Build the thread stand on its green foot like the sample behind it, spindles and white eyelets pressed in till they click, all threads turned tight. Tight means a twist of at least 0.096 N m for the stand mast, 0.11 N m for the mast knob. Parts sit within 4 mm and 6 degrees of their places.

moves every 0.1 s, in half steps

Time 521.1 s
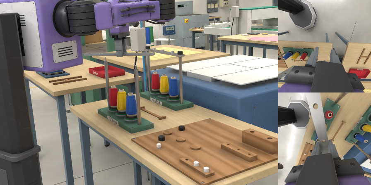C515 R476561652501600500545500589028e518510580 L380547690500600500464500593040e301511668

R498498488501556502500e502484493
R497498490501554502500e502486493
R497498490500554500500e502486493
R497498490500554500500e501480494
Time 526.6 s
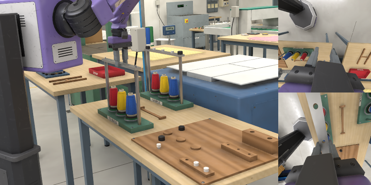C515 R475571649500600500588500548028e506477582 L380547690500600500464501593040e301512668

R500502500500500500514
hold
hold
hold
R500494500
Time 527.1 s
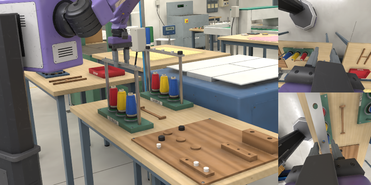C515 R475572649500600500588500548042e506477582 L380547690500600500464500593040e301512668

R502474499
R507450499500498500500
R528440503500494500500
R555444504500488500500
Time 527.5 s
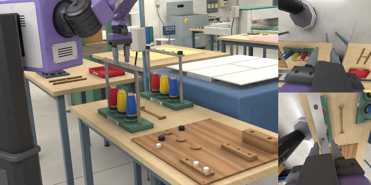C515 R476567649500600500587500549042e506475580 L380547690500600500464501593040e301512668

R592470500500486500500e534516459
R622500491500484500500e546532452
R637532471500486500500e555546445
R636554451500486500500e555550437
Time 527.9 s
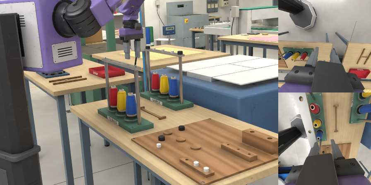C515 R491564649500600500583500555042e512478573 L380547690501600500464501593040e301512668

R624572430500488500500e553552429
R608580417500488500500e549554421
R595588405499488498500e544554415
R584592398499488498500e539556412
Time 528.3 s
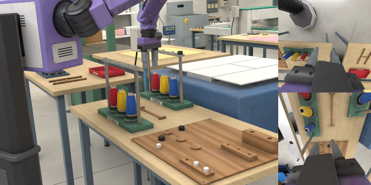C515 R508575638500600500580500560042e520486562 L380547690501600500464501593040e301512668

R576598394499490498500
R572602395500490500500
R567606399500490500500
R564612401500490500500
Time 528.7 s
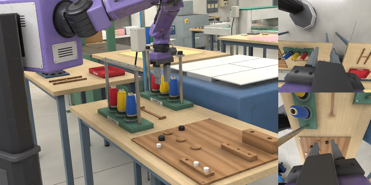C515 R520590623500600500576500565042e524494550 L380547690501600500464501593040e301512668

R562618408500490500500e513562443
R563624415499490498500e510560458
R560630428500488500500e508562475
R554634440499488498500e507562499
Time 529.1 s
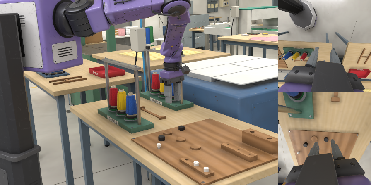C515 R529608610500600500573501569042e526503543 L380547689501600500464501593040e301512668

R540622457500488500500e505554516
R527602473502490499500e504546527
R514568486e502530522
R506538495502496499500
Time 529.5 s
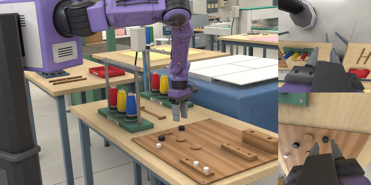C515 R534624605499600500569501573042e527510545 L380547690500600500464500593040e301512668

hold
R500504500
hold
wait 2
R503516500
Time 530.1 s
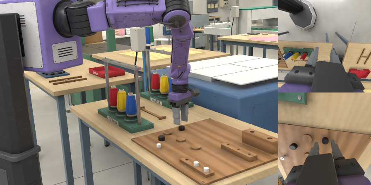C515 R534626605500600500568500573042e527511546 L380547690500600500464500593040e301512668

R504532502
R506544501
R503546500
R503532500
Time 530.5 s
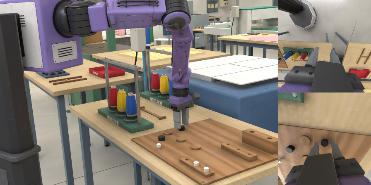C515 R535631605500600500568500573042e527514549 L380547690500600500464500593040e301512668

R500520500
hold
R500502500500500500460
R500500500500500500460
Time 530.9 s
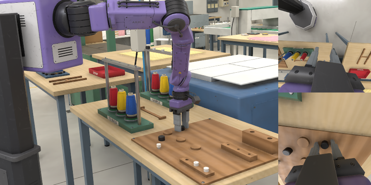C515 R535634605500600500568500573027e527515551 L380547689500600500464500593040e301512668

R500500500500500500473
hold
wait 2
R498486501500492500500
R497474505500482500500
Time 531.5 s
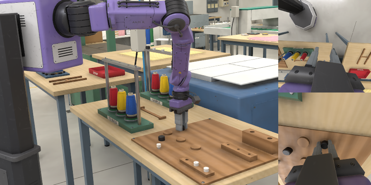C515 R535633605500600500567500574024e527515551 L380547690500600500464500593040e301512668

R493456516500468500500
R486446527500456500500e501482492
R478436543500448500500e500480500
R469428556500444500500
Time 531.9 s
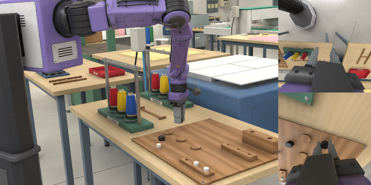C515 R533625609500600500550500587024e527512549 L380547689500600500464500593040e301512668

R461420573500442500500
R450414584500442500500
R443408595500444500500
R434406603500444500500e490466560
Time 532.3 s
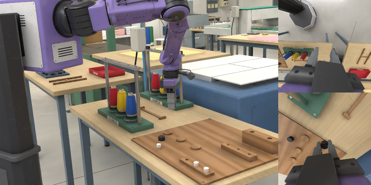C515 R526613621500600500523500597024e526507554 L380547689500600500464500593040e301512668

R429404606500446500500e486466565
R423404609500446500500e481466572
R419404607500448500500e477464576
R415404608500448500500e472464580
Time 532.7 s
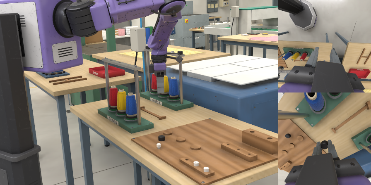C515 R515599637500600500496500600024e524502564 L380547690500600500464500593040e301512668

R411406606500450500500e466466585
R408406606500450500500e462468583
R403408602500450500500e456470585
R400410599500450500500e452474583
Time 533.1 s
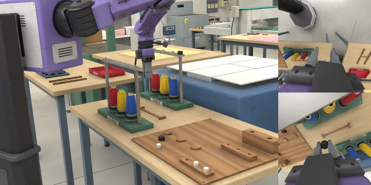C515 R501585652501600500470500595024e518497576 L380547690500600500464500593040e301512668

R396412597500450500500e446474583
R394414594501450502500e442480584
R390416592501448502500e436480580
R387418589501446502500e432486578
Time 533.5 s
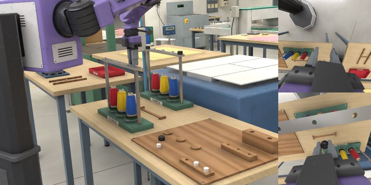C515 R486572666500600500447500585024e510493588 L380547690500600500464500593040e301512668

R388422584500444500500e427490578
R389426580500444500500e424494572
R393434571500444500500e423498567
R398442565501444502500e426502561
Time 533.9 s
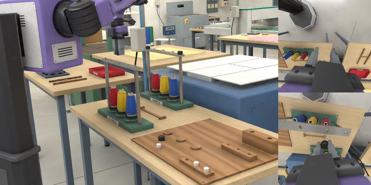C515 R470561678500600500425500566024e499492599 L380547690500600500464500593040e301512668

R408452554501442502500e430506554
R420464547501442502500e437510546
R435476537500442500500e447514536
R449488529500446500500e459518528
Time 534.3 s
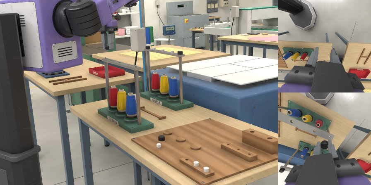C515 R458556685500600500409500541024e489493607 L380547690500600500464500593040e301512668

R464496519500452500500
R479502512500462500500
R491504505500474500500
hold
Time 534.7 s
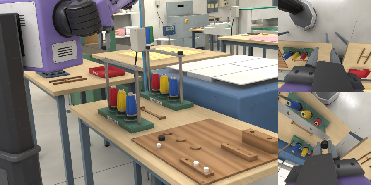C515 R454556687500600500403500523024e485495610 L380547690500600500464501593040e301512668

hold
hold
hold
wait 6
R500518500
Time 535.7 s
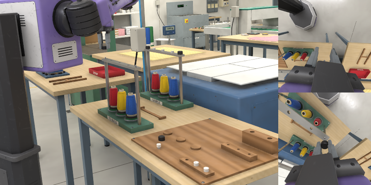C515 R454556687500600500402500521024e485496610 L380547690500600500464501593040e301512668

R500536500
R499550498
R500552500
R500540500503500500500
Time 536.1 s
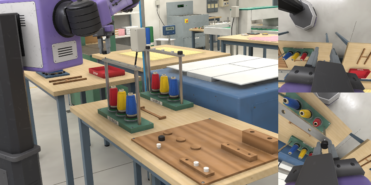C515 R454563687500600500402500521024e486498610 L380547690500600500464501593040e301512668

R500526500
R500516500
R499510498
R500510500
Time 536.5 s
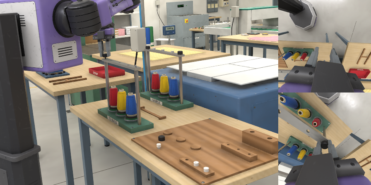C515 R454565687500600501402500521024e486500610 L380547690500600500464500593040e301512668

R500510500
hold
L500500500
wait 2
R502502499
R502496499
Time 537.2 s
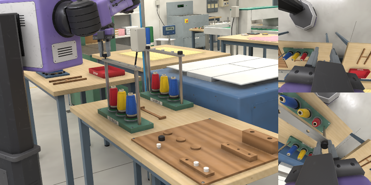C515 R454565687500600501402500521024e486500610 L380547689500600500464500593040e301512668

hold
hold
R502500499
R502504499
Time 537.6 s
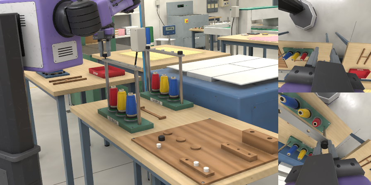C515 R454565687500600501402500521024e486499610 L380547690500600500464501593040e301512668

R502508499
R500510500
hold
hold
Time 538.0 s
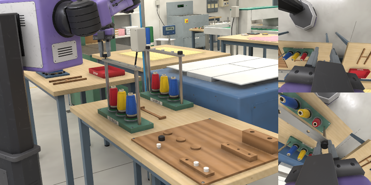C515 R454566687500600501402500521024e486500610 L380547689501600500464500593040e301512668

R501506502
hold
R501500502500500500500
hold
hold
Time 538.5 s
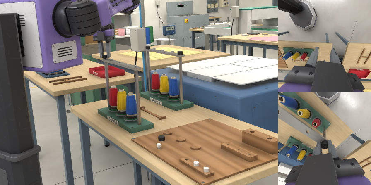C515 R454567687500600500402500521024e486500610 L380547689500600500464500593040e301512668

R501502502
R501504502500508500500
R501504502500544500500e497496500
R501504502500588500500
R501504502500626500500
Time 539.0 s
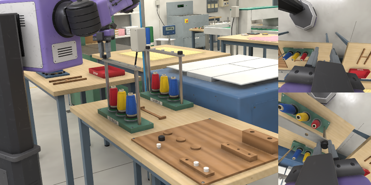C515 R454567687500600500409500542024e486499610 L380547689500600500464500593040e301512668

R501504502500646500500e484470500
R501504502500656500500
R501504502500658500500
R501504502500660500500
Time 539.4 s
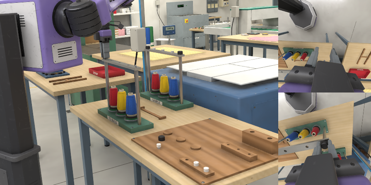C515 R454567687500600500464500593024e483494610 L380547689500600500464500593040e301512668

R501504502500660500500e474468500
R501504502500660500500
R501504502500660500500
R501506502500660500500
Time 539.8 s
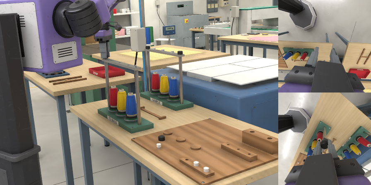C515 R454567687500600500543500590024e479489610 L380547689500600500464500593040e301512668

R501506502500660500500e466470502
R501506502500660500500
R501506502499660498500
R501506502499660498500e463478502
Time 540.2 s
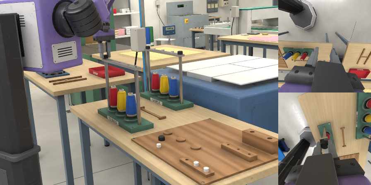C515 R454566687500600500595500532024e474484610 L380547689500600500464500593040e301512668

R501506502499660498500e473486501
R501506502499660498500e484494500
R501506502499660498500e490498500
R503506503499660498500e494500499
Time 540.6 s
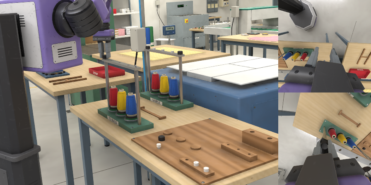C515 R454566687500600500589500454024e470482610 L380547689500600500464500593040e301512668

R503506503499660498500e497502500
R504506502499660498500e500502500
R503506500499660498500e500500500
R503506500499660498500e497500500
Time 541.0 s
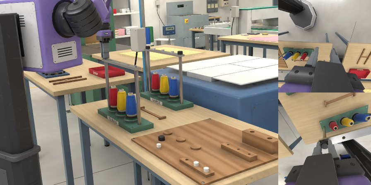C515 R454567687500600500528500404024e470482610 L380547689501600500464500593040e301512668

R503506500499652498500
R503506500499614498500
R503506500499570498500
hold
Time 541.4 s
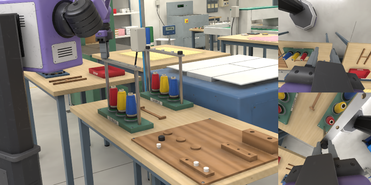C515 R454567687500600500472500404024e468481610 L380547689501600500464500593040e301512668

hold
hold
hold
R503506500500502500513
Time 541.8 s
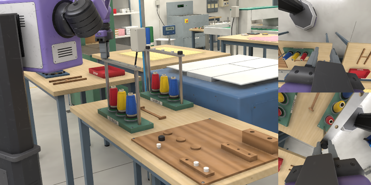C515 R454567687500600500469500405027e468481610 L380547689501600500464500593040e301512668

hold
hold
hold
R499494498
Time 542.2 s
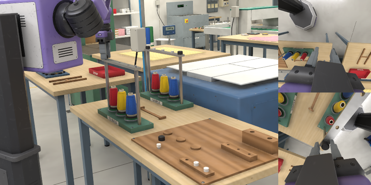C515 R454567687500600500468500405037e468481610 L380547690500600500464501593040e301512668

R499476498500496500500
R502456499500492500500
R508446494500478500500e516476485
R516450487500464500500e526476481
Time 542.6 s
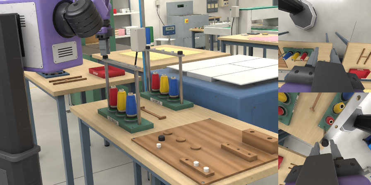C515 R455562687500600500473500404037e468479609 L380547690500600500464501593040e301512668

R525464474500452500500e539476476
R539476463500448500500e550474470
R555490450498446501500
R569502442498444501503
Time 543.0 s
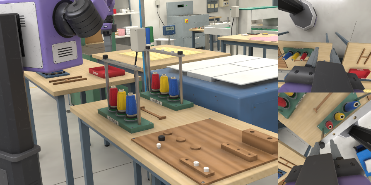C515 R460558682500600500499500400037e475475605 L380547690501600500464501593040e301512668

R583516430498444501500
R593526421500444500500
R604536413500444500500e595492433
R612544406500444500500e600502426
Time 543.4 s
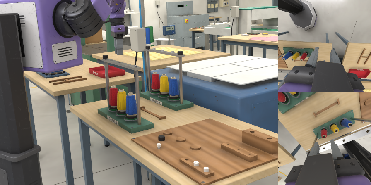C515 R474562670500600500528500404040e487472597 L380547690501600500464501593040e301512668

R615552404500446500500e600512424
R617558403500448500500e596520422
R614562399500450500500e589524420
R610564398499452498500e585530418
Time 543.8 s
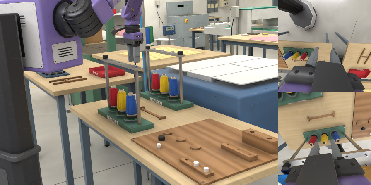C515 R491570656500600501552501415040e502474585 L380547689501600500464501593040e301512668

R605568394499452498500e580536414
R598570392499452498500
R592574389498452501500
R584578385498452501500
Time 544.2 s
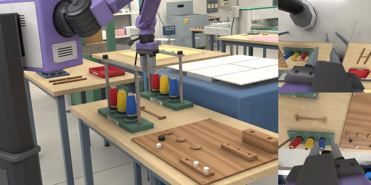C515 R506581641500600500571500430040e513479572 L380547689501600500464501593040e301512668

R574580378498452501500e553546400
R564582373500452500500e548552397
R550584369500452500500e541554392
R538586366500450500500e533554391
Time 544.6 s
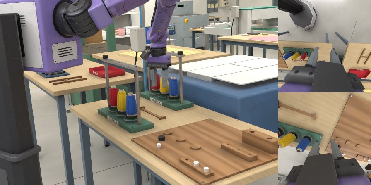C515 R516593622499600500586501450040e521487557 L380547689501600500464501593040e301512668

R524588365499450498500e525556392
R511588365499448498500e517554391
R498588365499448498500
R488588368500446500500
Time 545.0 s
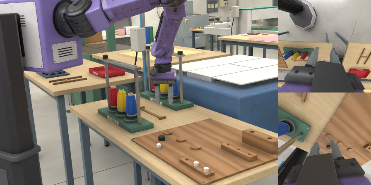C515 R518606602500600500597500474040e524495541 L380547689500600500464501593040e301512668

R479586376500446500500
R473584385500446500500e492556411
R473580403500446500500
R475576422500446500500
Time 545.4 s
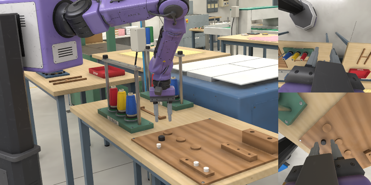C515 R515619585500600500600500502040e524503528 L380547689500600500464501593040e301512668

R480562447500452500500
R486548467500460500500
R495530484
R498516494500486500500
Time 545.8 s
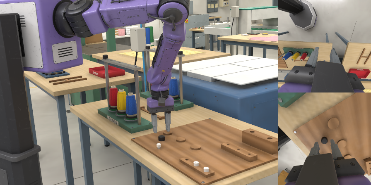C515 R513626580500600500598500522040e524507527 L380547689500600500464500593040e301512668

hold
hold
hold
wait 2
R500516500
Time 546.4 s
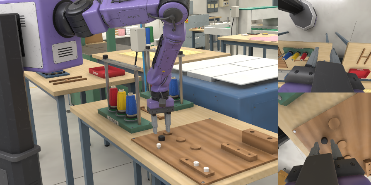C515 R513626580500600500597500523040e524507527 L380547689500600500464500593040e301512668

R499532498
R499544498
R497544500
R498532501
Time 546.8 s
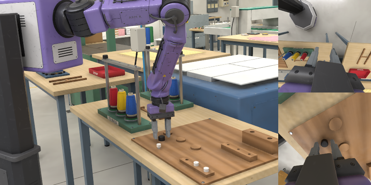C515 R513632580500600500597500523040e525508532 L380547689500600500464500593040e301512668

R498518501
hold
R500502500500500500460
hold
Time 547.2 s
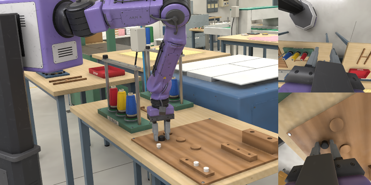C515 R513634580500600500597500523025e526509534 L380547689500600500464500593040e301512668

hold
hold
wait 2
R500478500500492500500e494496474 L516488500500510500500
R500456500500482500500e490484459 L536478499500520500500
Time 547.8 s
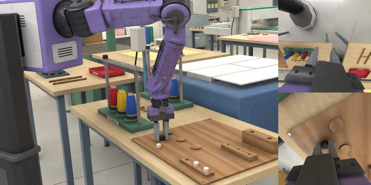C515 R513633580500600500597500524025e526509534 L381546689500600500466500594040e301512668

R500428503500468500500e485474440 L574474496500530500500e574524569
R497414505500456500500 L610480496500534500500e607518583
R495404509500448500500 L637492494501534502500e633514590
R492402512500446500500 L653502494501532502500e646510585
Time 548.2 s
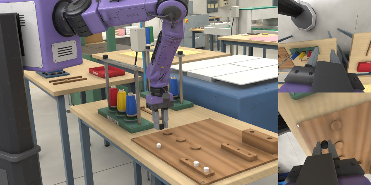C515 R513620581500600500590500544025e523505525 L396544689500600499482501598040e314515679

R490402516500444500500 L657512493503530500500
R488404517498444501500e483440488 L657516491502528499500
R486404521497442500500e486434501 L656522492502526499500
R486406524497444500500e485436504 L656528492502526499500
